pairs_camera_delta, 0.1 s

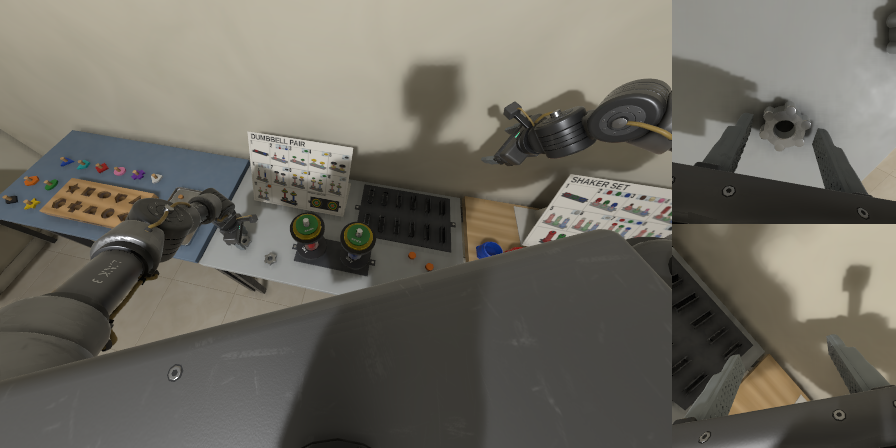R 461 -223 636, 9 -23 97, 55 -80 -24, 84. L -380 65 921, 0 47 88, 7 88 -47, 62. Base. Head -14 62. Camera 861, 0 -47 -88

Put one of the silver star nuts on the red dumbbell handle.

R: position x=+0 y=+0 z=+0 | L: position x=+0 y=+5 z=+9 rotation rx=+0.1 ry=-0.1 rz=+0.1 | base forward=+0 left=+0 turn_left=+0.0
